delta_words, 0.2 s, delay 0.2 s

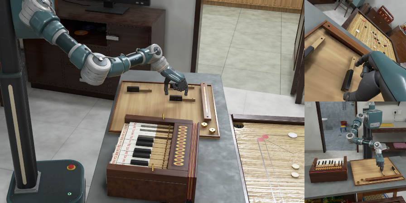R 132 911 1716, 6 100 -1, 99 -6 -12, 49, tips 15 3 124, 15 91 126, 6 43 74, -10 40 66, -21 39 60. Base. Camera 960, 1 49 87, 100 -2 0

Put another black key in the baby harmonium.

R down 13 away 1 tipaway 1 close 1t501500500i501500500m500500499r500500500l500500500 B500500500
